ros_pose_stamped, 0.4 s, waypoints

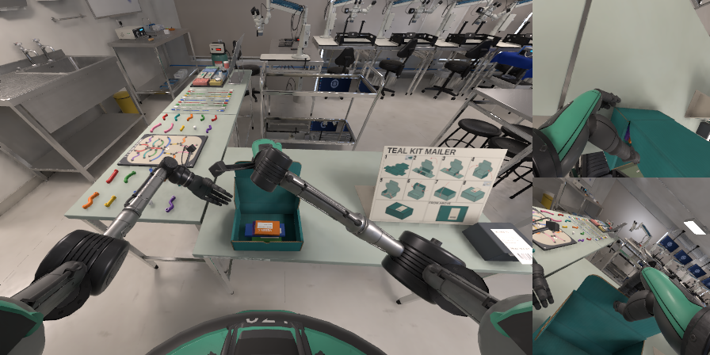R 486 18 1062, 36 3 -93, 93 7 36, 0, tips 16 38 124, 21 51 125, 4 51 124, -13 50 122, -28 53 109. L 510 152 891, -38 -90 -19, -45 0 89, 96, tips 15 12 123, 21 -106 124, 4 -106 125, -13 -107 122, -28 -104 102. Base. Head 0 45. Camera 92 0 1426, 69 0 -73, 0 -100 0
right_pose: {position: {x: 0.4859, y: 0.0184, z: 1.0623}, orientation: {x: 0.670, y: 0.720, z: 0.135, w: 0.124}}
right_gripper: {position: 0.0000}
right_thumb: {thumb_x: 0.0155, thumb_y: 0.0379, thumb_z: 0.1238}
right_index: {index_x: 0.0211, index_y: 0.0514, index_z: 0.1251}
right_middle: {middle_x: 0.0039, middle_y: 0.0511, middle_z: 0.1244}
right_ring: {ring_x: -0.0129, ring_y: 0.0500, ring_z: 0.1222}
right_little: {little_x: -0.0280, little_y: 0.0529, little_z: 0.1090}
left_pose: {position: {x: 0.5102, y: 0.1523, z: 0.8911}, orientation: {x: 0.707, y: -0.311, z: 0.011, w: 0.635}}
left_gripper: {position: 0.0960}
left_thumb: {thumb_x: 0.0150, thumb_y: 0.0121, thumb_z: 0.1229}
left_index: {index_x: 0.0207, index_y: -0.1060, index_z: 0.1241}
left_middle: {middle_x: 0.0036, middle_y: -0.1060, middle_z: 0.1252}
left_ring: {ring_x: -0.0127, ring_y: -0.1067, ring_z: 0.1219}
left_little: {little_x: -0.0284, little_y: -0.1043, little_z: 0.1023}
base: {forward: 0.0000, left: 0.0000, turn_left: 0.000}
head: {pan: 0.001, tilt: 0.787}

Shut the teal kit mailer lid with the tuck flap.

right_pose: {position: {x: 0.4655, y: 0.0184, z: 1.0586}, orientation: {x: 0.665, y: 0.709, z: 0.172, w: 0.159}}
right_thumb: {thumb_x: 0.0172, thumb_y: 0.0551, thumb_z: 0.1169}
right_index: {index_x: 0.0202, index_y: 0.0422, index_z: 0.1211}
right_middle: {middle_x: 0.0042, middle_y: 0.0477, middle_z: 0.1224}
right_ring: {ring_x: -0.0122, ring_y: 0.0448, ring_z: 0.1203}
right_little: {little_x: -0.0277, little_y: 0.0516, little_z: 0.1085}
left_pose: {position: {x: 0.5100, y: 0.1523, z: 0.8912}, orientation: {x: 0.707, y: -0.311, z: 0.011, w: 0.635}}
left_thumb: {thumb_x: 0.0151, thumb_y: 0.0121, thumb_z: 0.1235}
left_index: {index_x: 0.0206, index_y: -0.1052, index_z: 0.1244}
left_middle: {middle_x: 0.0036, middle_y: -0.1062, middle_z: 0.1251}
left_ring: {ring_x: -0.0126, ring_y: -0.1060, ring_z: 0.1219}
left_little: {little_x: -0.0284, little_y: -0.1045, little_z: 0.1023}
base: {forward: 0.0000, left: 0.0002, turn_left: 0.000}
